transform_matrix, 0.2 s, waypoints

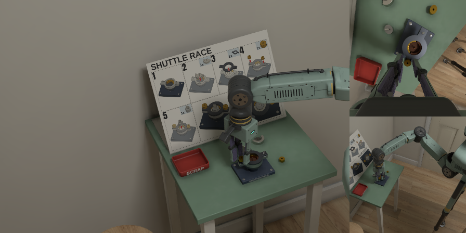R 653 322 78, 0 0 -100, -73 -68 -1, 24. Base. Camera -592 478 1304, 77 2 -64, -5 -99 -9
matrix: 0.685 -0.729 0.005 0.653 -0.729 -0.685 0.004 0.322 0.000 -0.006 -1.000 0.078; gripper: 0.024
base: 0.000 0.000 0.000

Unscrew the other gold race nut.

matrix: 0.685 -0.728 0.004 0.653 -0.728 -0.685 0.004 0.322 0.000 -0.006 -1.000 0.078; gripper: 0.007
